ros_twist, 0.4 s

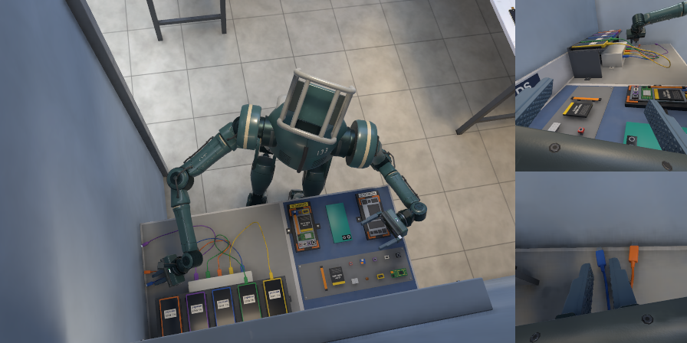R 618 -489 894, 38 -67 -64, -86 -50 1, 20. L 349 320 1000, 55 -83 -7, -80 -50 -35, 110. Base. Camera 690 -162 2515, -33 0 -94, -13 99 5

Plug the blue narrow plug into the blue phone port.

right_twist: {linear: {x: 0.036, y: -0.055, z: -0.045}, angular: {x: 0.00, y: 0.00, z: 0.02}}
right_gripper: {position: 0.020}
left_twist: {linear: {x: 0.000, y: 0.000, z: 0.000}, angular: {x: 0.00, y: 0.00, z: 0.00}}
left_gripper: {position: 0.110}
cmd_vel: {linear: {x: 0.000, y: 0.000}, angular: {z: 0.000}}
